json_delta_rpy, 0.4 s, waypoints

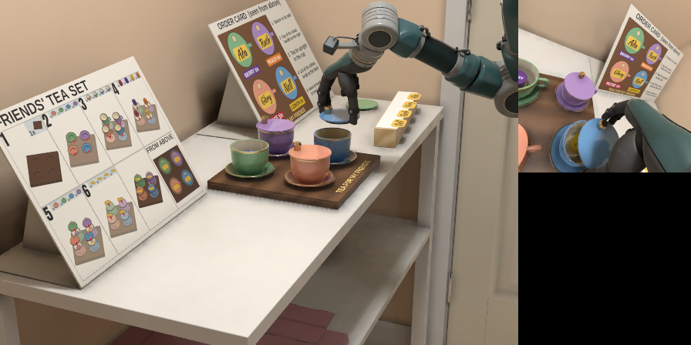R 407 -256 902, -1 -1 -100, 72 -69 0, 79, tips 15 1 124, 24 94 126, 6 95 125, -10 42 58, -22 41 52. Base. Camera 141 1422 1433, 24 -90 -36, -97 -25 -2

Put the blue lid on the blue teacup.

{"arm": {"position": {"x": 9.3, "y": 7.3, "z": -15.7}, "rotation": {"roll": 0.1, "pitch": 0.1, "yaw": 0.5}, "grip": 0.67, "thumb": {"thumb_x": 0.2, "thumb_y": 8.2, "thumb_z": 0.6}, "index": {"index_x": -0.4, "index_y": -4.8, "index_z": 0.6}, "middle": {"middle_x": 0.2, "middle_y": -4.3, "middle_z": 0.0}, "ring": {"ring_x": -0.2, "ring_y": 0.2, "ring_z": -0.1}, "little": {"little_x": 0.5, "little_y": -0.4, "little_z": 0.2}}}
